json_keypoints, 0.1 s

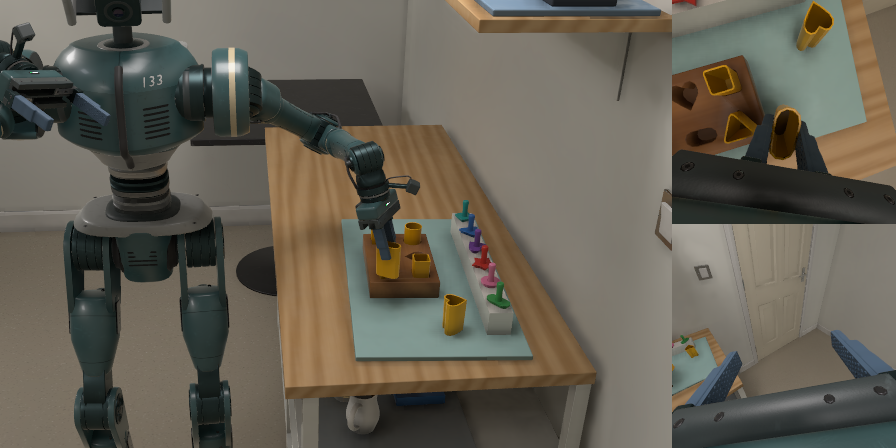R 446 -26 1347, 61 72 -32, 79 -57 23, 110. L 186 535 951, 16 25 -95, 84 -54 0, 26. Base. Camera 1718 244 1797, -89 10 -45, 10 99 2
{"right": {"points": [373.0, -112.8, 1385.4, 394.8, 10.8, 1331.9, 497.7, -62.6, 1362.2]}, "left": {"points": [166.7, 504.6, 1065.0, 205.9, 522.1, 950.6, 166.8, 547.3, 950.5]}, "base": [0.0, 0.0, 0.000]}

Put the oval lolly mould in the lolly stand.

{"right": {"points": [373.2, -112.9, 1385.3, 395.1, 10.7, 1331.8, 498.0, -62.8, 1362.0]}, "left": {"points": [138.6, 511.7, 1082.2, 177.4, 524.2, 967.5, 146.6, 552.2, 967.7]}, "base": [0.0, -0.1, 0.000]}
